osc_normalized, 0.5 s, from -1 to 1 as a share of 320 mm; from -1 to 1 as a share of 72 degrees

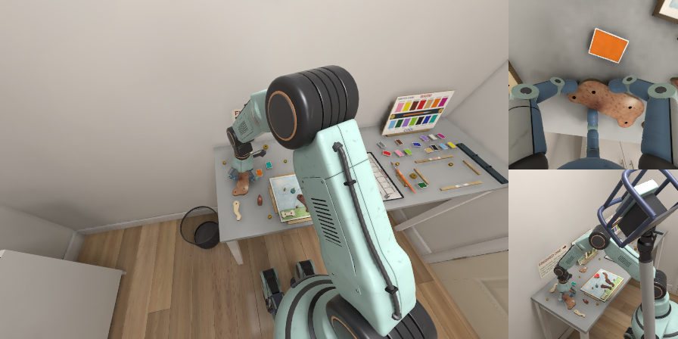R 480 150 8, 0 0 -100, -95 31 0, 52, tips 0 -34 138, 30 15 135, -30 16 135. Base. Camera 46 195 665, 57 -12 -81, -21 -98 0

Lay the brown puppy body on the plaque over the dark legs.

[0.000, 0.000, 0.014, 0.000, 0.000, 0.000, 0.48, 0.000, 0.000, 0.000, 0.000, 0.000, 0.000, 0.000, 0.000, 0.000, 0.000, 0.000, 0.000]
